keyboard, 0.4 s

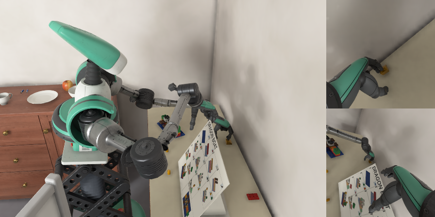R 147 657 1012, 1 100 -1, 71 0 70, 96, tips 15 -12 123, 21 106 124, 4 106 125, -13 107 122, -28 104 102. L 315 945 1295, 0 100 0, -100 0 1, 50, tips 15 -14 124, 24 -79 126, 6 -79 126, -10 -40 66, -21 -39 60. Base. Camera 1700, -1 50 87, 100 2 0

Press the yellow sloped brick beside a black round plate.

L> a11 w9 x1
